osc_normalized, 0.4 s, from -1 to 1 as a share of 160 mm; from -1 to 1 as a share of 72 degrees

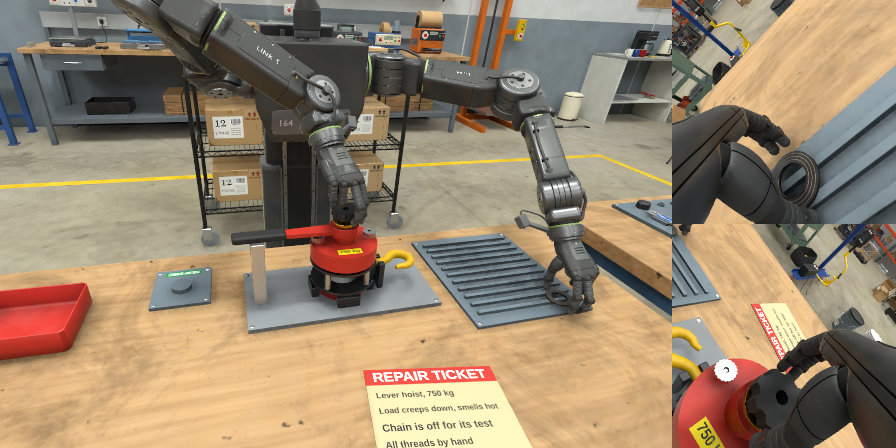R 463 -1 186, -1 -1 -100, 94 34 -1, 59, tips 12 3 105, 20 75 106, 5 75 106, -9 34 53, -18 32 48. L 594 418 23, 0 0 -100, -100 0 0, 62, tips 13 -2 104, 20 -76 106, 5 -77 105, -8 -34 55, -18 -33 50. Base. Camera 1068 -187 508, -84 24 -49, 25 97 4

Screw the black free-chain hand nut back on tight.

[0.003, -0.001, 0.000, -0.005, 0.000, 0.490, -0.48, 0.000, 0.000, 0.000, 0.000, 0.000, 0.000, 0.000, 0.000, 0.000, 0.000, -0.001, 0.007, -0.001, 0.002, 0.007, 0.000, 0.000, 0.000, 0.000, 0.000, 0.000, -0.52, 0.000, 0.000, 0.000, 0.000, 0.000, 0.000, 0.000, 0.000, 0.000, 0.000, 0.000, 0.000, 0.000, 0.000, 0.000, 0.000, 0.000, 0.000]
